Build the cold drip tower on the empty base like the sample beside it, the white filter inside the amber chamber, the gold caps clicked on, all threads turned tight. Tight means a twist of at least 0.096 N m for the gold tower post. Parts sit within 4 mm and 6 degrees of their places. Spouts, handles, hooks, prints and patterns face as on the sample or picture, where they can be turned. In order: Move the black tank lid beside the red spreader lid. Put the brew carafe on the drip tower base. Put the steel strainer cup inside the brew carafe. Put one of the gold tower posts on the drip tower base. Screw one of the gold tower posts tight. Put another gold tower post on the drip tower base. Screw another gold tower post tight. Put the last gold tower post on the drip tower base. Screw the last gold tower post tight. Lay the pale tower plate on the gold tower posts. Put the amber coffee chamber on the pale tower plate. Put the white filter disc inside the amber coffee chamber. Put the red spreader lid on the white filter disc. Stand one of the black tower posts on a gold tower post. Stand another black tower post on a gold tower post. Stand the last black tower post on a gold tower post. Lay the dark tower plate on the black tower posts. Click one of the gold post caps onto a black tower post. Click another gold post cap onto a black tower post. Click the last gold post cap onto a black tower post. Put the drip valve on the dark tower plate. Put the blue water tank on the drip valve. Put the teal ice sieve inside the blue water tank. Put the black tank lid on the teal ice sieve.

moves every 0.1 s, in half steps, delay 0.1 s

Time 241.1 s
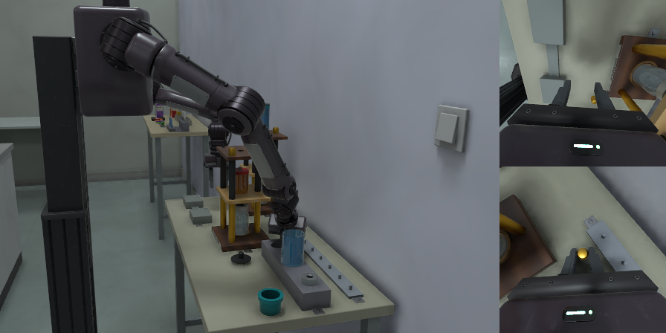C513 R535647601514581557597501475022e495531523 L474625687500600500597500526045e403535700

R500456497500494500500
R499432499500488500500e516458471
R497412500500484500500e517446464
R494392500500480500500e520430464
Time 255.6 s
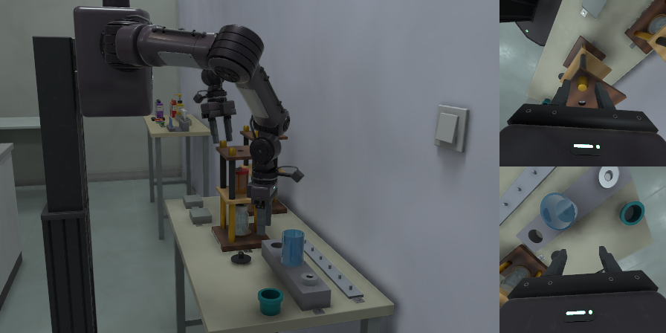C513 R512614540500600500475500403062e491500484 L480569631514598486572500569061e434489704

R521520417 L459486544504516504539e451480520
R533524413 L451510561506522506500
R556524429 L453538579507524507500
R572524450 L457558592510526507500
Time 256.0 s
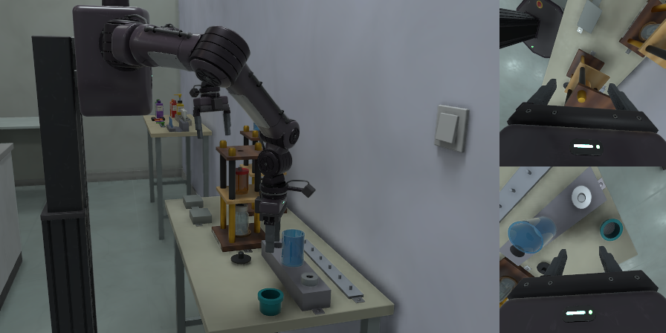C513 R522620521500600500475500403062e485502477 L469572646507599489583500556100e420489709

R579524473 L466566597509526505500
R575524488 L470568596509526505500
R558522497 L473566595510526504500
R540520499 L473564593511526503500
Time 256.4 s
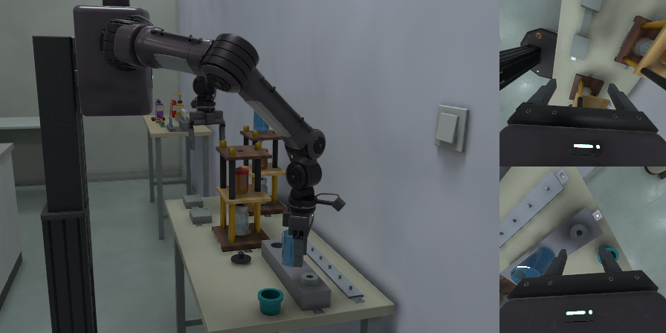C513 R537625519500600500475500403062e491505485 L463587668502600495592500538100e406495711

R521514501 L475558584510522501500
R508508500 L478548573509518503500
L483534550506512503500
L491520530503508500500
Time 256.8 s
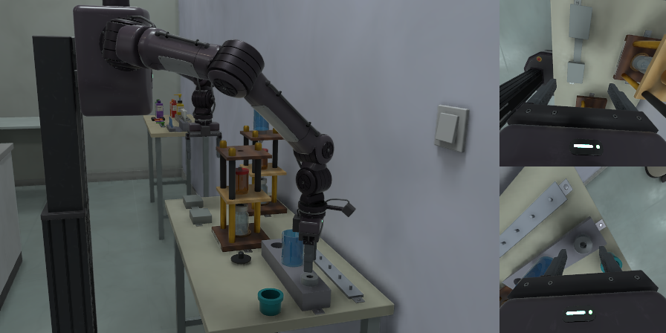C513 R540627519500600500475500403062e493507488 L459596681500600499596500528100e399497711

L495508514
hold
hold
hold
R499506499
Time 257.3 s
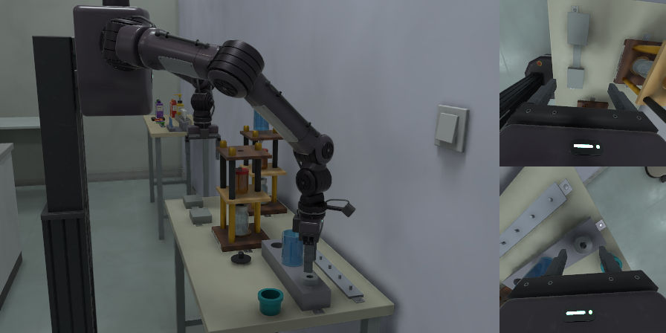C513 R540627519500600500475500403062e493507488 L459598683500600500597500526100e398497711

R499516499
R499526499
R500532500
R497534500
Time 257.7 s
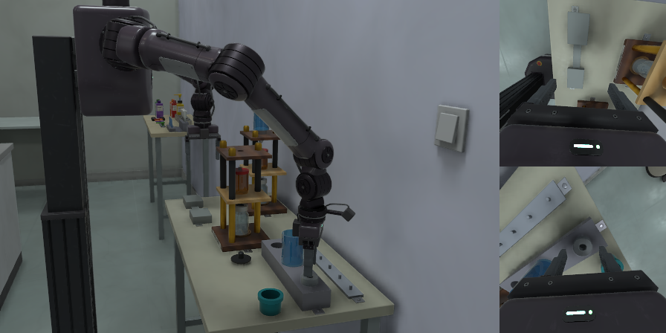C513 R540631519500600500475500403062e493511491 L459598683500600500597500526100e398497711

R497530500500500500474
R499520499
R499510499
hold
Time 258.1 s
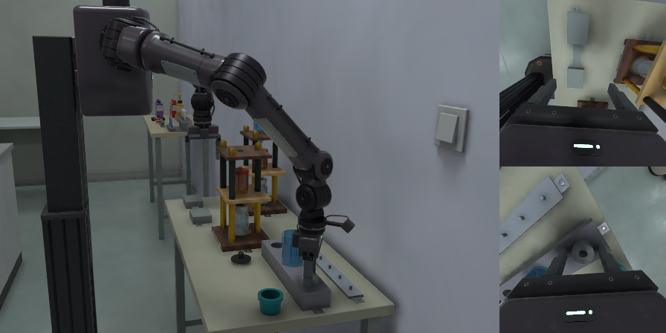C513 R540637519500600500475500403061e494514493 L459598683500600500597500526100e398497711

hold
hold
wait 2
R499494499
R499488499
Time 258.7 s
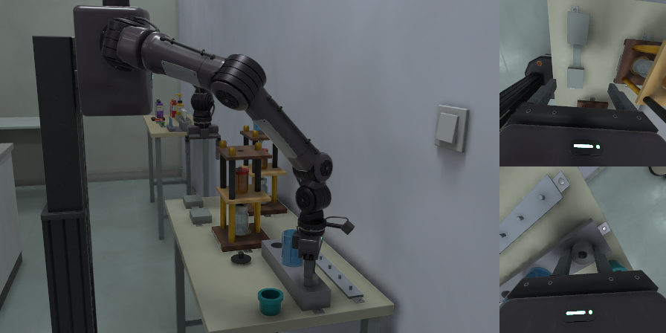C513 R540638519500600500475500403042e494514493 L459598683500600500597500526100e398497711

R499474499
R497460500
R497438500
R497418503e494450475
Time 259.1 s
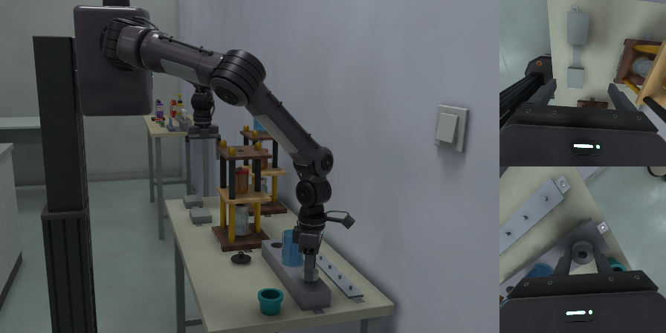C513 R540629519500600500475500403042e493509489 L459598683500600500597500526100e398497711

R496400507
R492388512
R489384520
R487386529
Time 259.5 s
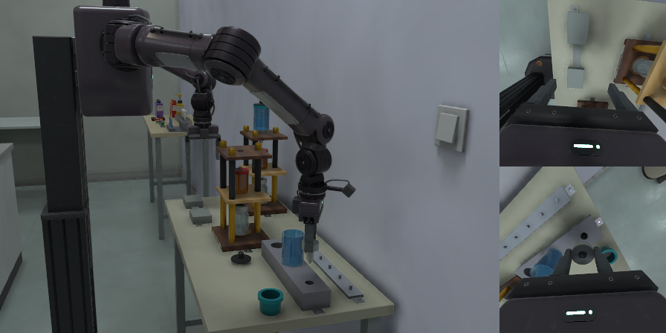C513 R539609521500600500474500403042e489497481 L459598682500600500597500526100e398497711

R481390540
R476396552e500460503
R468408566e507462513
R462418577e516460526
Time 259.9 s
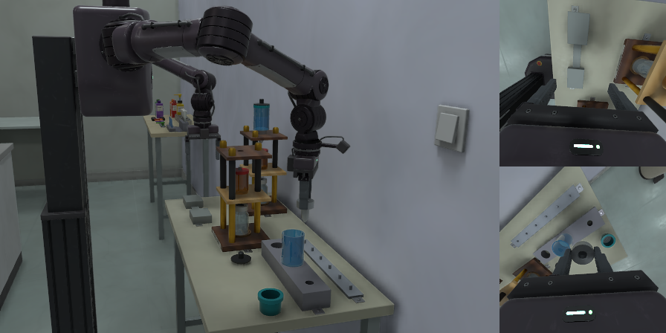C513 R535586531500600500474500403042e488488480 L459598682500600500597500526100e398498711

R460430586e524456542
R457442594e528448557
R453454599e529454563
R453460602e527454573
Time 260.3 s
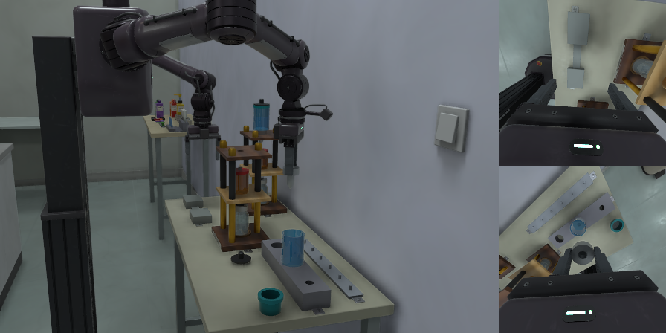C513 R526572550500600500474500403042e493478491 L459598683500600500597500526100e398498711

R452464603e526460577
R452466603e525472581
R450468605e518466589
R450470602e511464593
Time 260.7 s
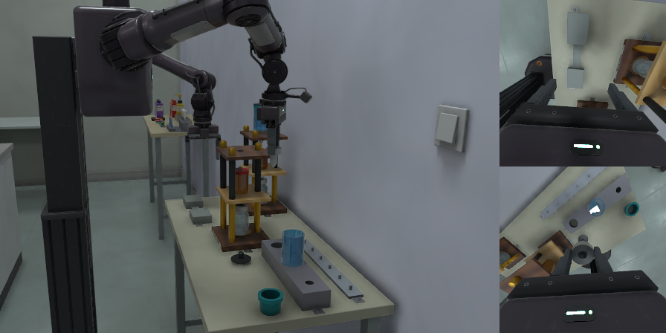C513 R516564574500600500474500403042e498470509 L459598683500600500597500526100e398498711

R450470602e508474593
R450472602e505488593
R449476600e497486596
R450482596e486476597
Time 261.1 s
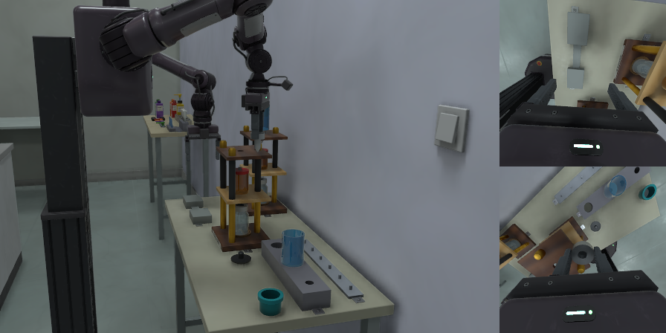C513 R505558597500600500474499403042e498465529 L459598683500600500597500526100e398498711

R455494585e485486588
R464506567e489504572
R474516545
R487518526
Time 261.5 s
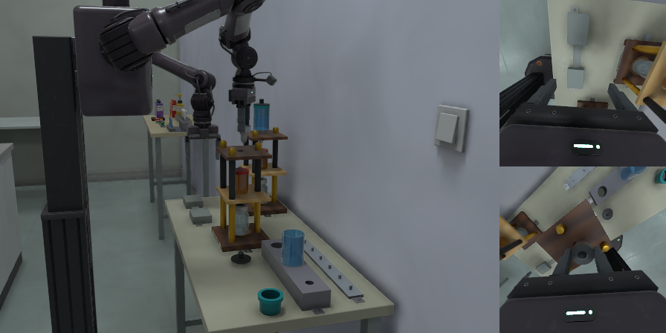C513 R496558615500600499475499403042e496464545 L459598683500600500597500526100e398498711

R493514510
R497508500
R497502497
hold
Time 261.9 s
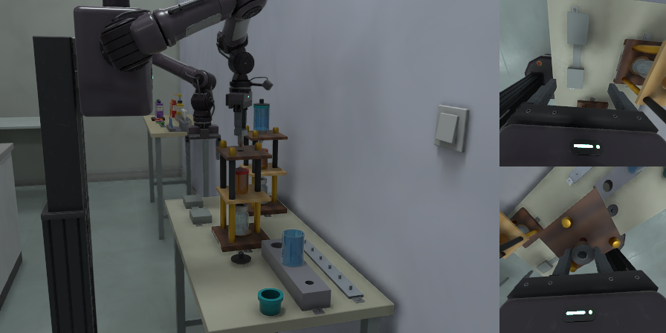C513 R495562617500600500474500403042e496466547 L459598683500600500597500526100e398498711

hold
hold
hold
hold
R500498494
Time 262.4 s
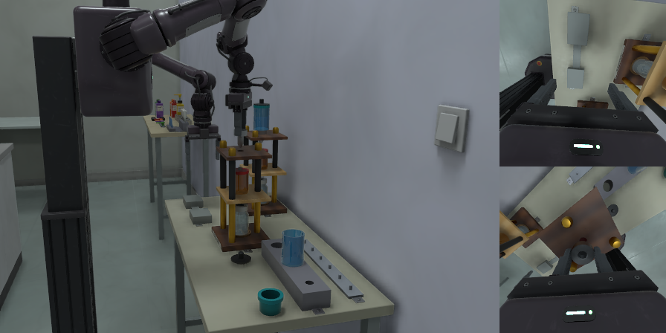C513 R495562618500600500475500403042e496466547 L459598683500600500597500526100e398498711

hold
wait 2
R497500497
R497502497
R497508497
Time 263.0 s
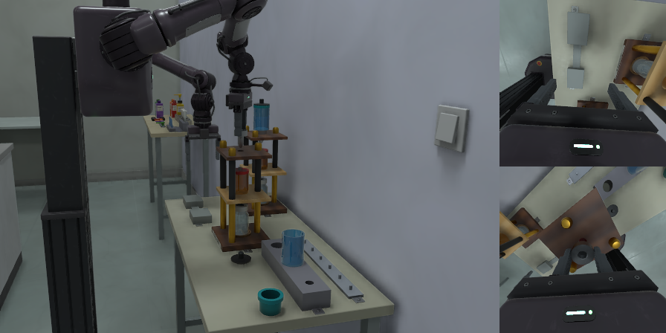C513 R495562617500600500475500403042e496466547 L459598683500600500597500526100e398498711

R497516497
R498524496
R499530499
R499532499
